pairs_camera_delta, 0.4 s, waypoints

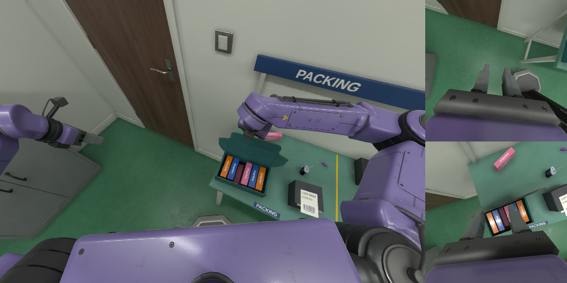R 156 -33 545, 23 20 95, 83 47 -30, 52. L -442 -10 532, 15 16 98, 93 31 -19, 30. Base. Camera 743, 0 -55 -84

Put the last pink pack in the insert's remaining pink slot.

R: position x=+106 y=-44 z=+114 rotation rx=+0.8 ry=+18.4 rz=+26.3 | L: position x=+0 y=+0 z=+0 | base forward=+0 left=+0 turn_left=+0.0
